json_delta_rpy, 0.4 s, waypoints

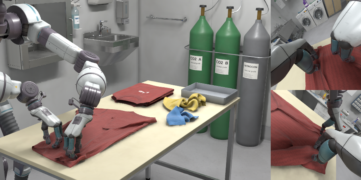R 671 -179 27, -1 -1 -100, 100 9 -1, 26, tips 21 35 153, 30 81 155, 6 81 154. L 823 -191 22, 0 0 -100, -25 97 0, 24, tips 22 -36 153, 30 -80 154, 6 -81 154. Base. Camera 1918 -1256 764, -56 77 -29, 81 59 0

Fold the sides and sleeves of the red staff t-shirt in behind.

{"right": {"position": {"x": 0.8, "y": 0.3, "z": -2.8}, "thumb": {"thumb_x": 0.1, "thumb_y": -0.4, "thumb_z": 0.1}, "index": {"index_x": 0.0, "index_y": 0.1, "index_z": 0.0}, "middle": {"middle_x": 0.3, "middle_y": -0.4, "middle_z": 0.2}}, "left": {"position": {"x": -0.1, "y": 0.5, "z": -4.3}, "rotation": {"roll": 0.2, "pitch": 0.1, "yaw": 0.0}, "grip": 0.22, "thumb": {"thumb_x": 0.2, "thumb_y": 0.9, "thumb_z": 0.4}, "index": {"index_x": 0.0, "index_y": -0.6, "index_z": 0.0}, "middle": {"middle_x": 0.0, "middle_y": 1.1, "middle_z": 0.1}}}
